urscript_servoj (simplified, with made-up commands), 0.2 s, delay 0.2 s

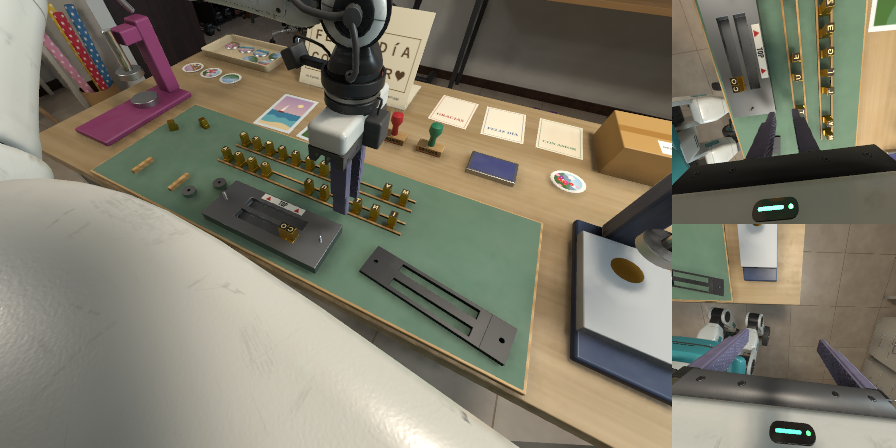R joints 170 70 -125 117 -48 115 -131, 270 -336 1039, 0 0 -100, 0 -100 0, 128. L joints 122 48 -116 118 -72 80 -20, 391 205 840, -1 1 -100, 99 12 0, 30. Torso joints 214. Base. Head 35 53. Camera 131 43 1174, 49 35 -80, 58 -82 0
right: servoj([2.9585, 1.2135, -2.1774, 2.0405, -0.8433, 2.0122, -2.2908])
right: rq_move(0)
left: servoj([2.1252, 0.8371, -2.0231, 2.0546, -1.2555, 1.3952, -0.3419])
left: rq_move(195)
set_torso([0.214])
set_base([0.000, 0.000, 0.0000])
set_head([0.6127, 0.9245])

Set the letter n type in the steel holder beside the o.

right: servoj([2.9586, 1.2144, -2.1775, 2.0401, -0.8427, 2.0122, -2.2910])
left: servoj([2.0461, 0.6996, -2.0007, 1.8969, -1.2629, 1.3574, -0.3606])
set_base([0.000, 0.000, 0.0001])
